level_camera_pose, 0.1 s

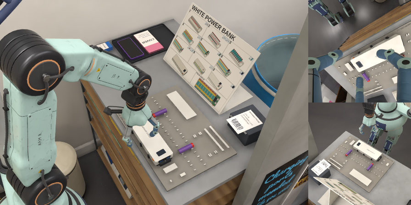R -57 907 672, 0 100 0, 51 0 86, 80, tips 0 -48 146, 42 24 147, -41 24 147. Base. Camera 1062, 0 74 67, 100 0 0
R486727418500600500551500586080t500500500i500500500m500500500 B500500500

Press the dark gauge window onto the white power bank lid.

done
